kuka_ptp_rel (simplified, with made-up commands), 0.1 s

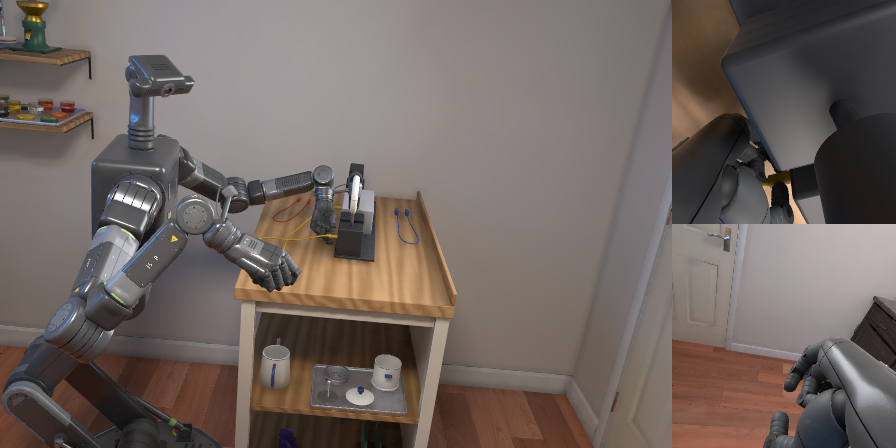R joints -18 61 62 129 73 -87 43, 342 -451 243, 33 26 -91, 88 -42 20, 11, tips 18 28 106, 18 66 108, 6 43 75, -10 40 66, -21 39 59. L joints 47 38 -17 66 81 -102 111, 542 281 56, 16 -96 -23, 15 -21 97, 1, tips 12 -36 105, 19 -58 108, 6 -46 63, -10 -44 56, -22 -42 50. Torso joints 307. Base. Camera 287 -1594 812, 13 93 -35, 99 -10 9

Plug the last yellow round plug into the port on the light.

R: PTP_REL {A1 0.01, A2 -0.01, A3 0.04, A4 0.06, A5 0.01, A6 -0.05, A7 0.03}
R: GRIP(11.1)
L: PTP_REL {A1 -0.89, A2 1.17, A3 0.93, A4 0.77, A5 0.54, A6 0.10, A7 -0.92}
L: GRIP(3.6)
L: SET_thumb({thumb_x 0.2, thumb_y 1.0, thumb_z 0.0})
L: SET_index({index_x 0.0, index_y -2.2, index_z 0.3})
